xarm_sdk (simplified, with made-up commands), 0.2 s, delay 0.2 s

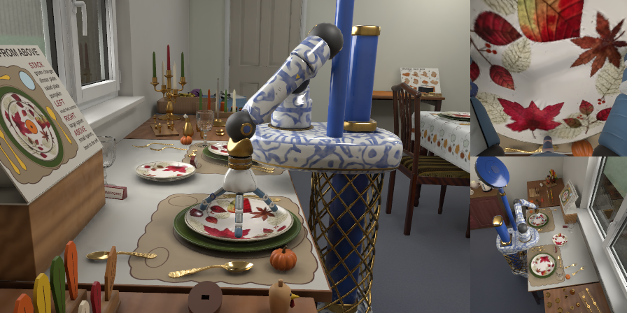R 242 444 16, 0 0 -100, -86 50 0, 142, tips 0 -111 126, 98 54 127, -102 56 124. Base. Camera 260 1462 457, 0 -97 -25, -100 0 2
arm.set_servo_cartesian([241.9, 444.5, 16.0, 179.9, -0.2, -120.3])
arm.set_gripper_position(850)
arm.move_thumb(0.0, -111.3, 126.1)
arm.move_index(98.1, 53.9, 127.2)
arm.move_middle(-101.5, 56.3, 123.6)
base.move(0.0, 0.0, 0.0)

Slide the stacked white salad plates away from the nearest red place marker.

arm.set_servo_cartesian([241.2, 444.1, 38.4, 179.9, -0.2, -120.2])
arm.move_thumb(0.0, -111.8, 125.7)
arm.move_index(98.0, 55.8, 126.1)
arm.move_middle(-98.5, 56.3, 125.6)
